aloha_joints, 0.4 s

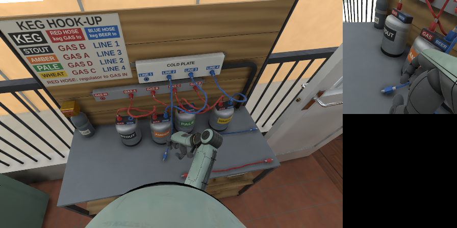R joints 29 5 104 44 -101 -47, 489 -51 108, -15 28 -95, 81 58 4, 14, tips 22 33 129, 23 80 130, 8 53 89, -14 49 80. Torso joints 649. Base. Camera 106 -7 903, 63 -5 -78, -9 -100 0
[0.514, 0.086, 1.810, 0.763, -1.770, -0.822, 0.12, 0.022, 0.033, 0.129, 0.023, 0.080, 0.130, 0.008, 0.053, 0.089, -0.014, 0.049, 0.080, 0.649, 0.000, 0.000, 0.000]

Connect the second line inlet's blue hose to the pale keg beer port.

[0.396, 0.095, 1.773, 0.688, -1.707, -1.048, 0.12, 0.022, 0.033, 0.129, 0.023, 0.080, 0.130, 0.008, 0.053, 0.089, -0.014, 0.048, 0.080, 0.649, 0.000, 0.000, 0.000]
